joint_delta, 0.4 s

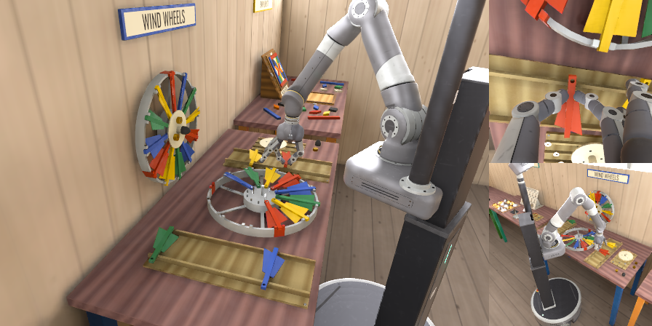R joints 24 34 23 122 -33 32 -25, 516 -20 856, 3 2 -100, 82 57 3, 7, tips 0 -15 175, 30 105 172, 0 15 177, -30 102 173. Torso joints 769. Base. Camera -291 1059 1520, 63 -63 -46, -70 -71 2

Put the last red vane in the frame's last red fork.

R507435575505506582392493t500520490i500494502m500468483r500495503 B500500500
